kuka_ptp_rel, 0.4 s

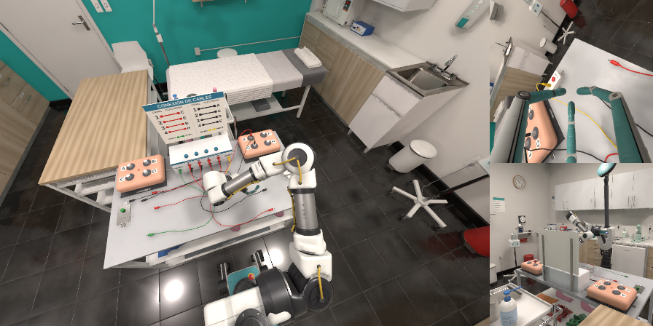R joints 129 15 -125 120 103 -105 -7, 514 -198 160, 10 -76 -64, -8 63 -77, 26, tips 0 -19 199, 17 10 200, -17 10 200. Torso joints 263. Base. Camera 144 -23 974, 53 -15 -84, -27 -96 0

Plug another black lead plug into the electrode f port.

PTP_REL {A1 -7.82, A2 -2.56, A3 -5.01, A4 -1.89, A5 -6.07, A6 4.26, A7 4.39}
GRIP(26.4)
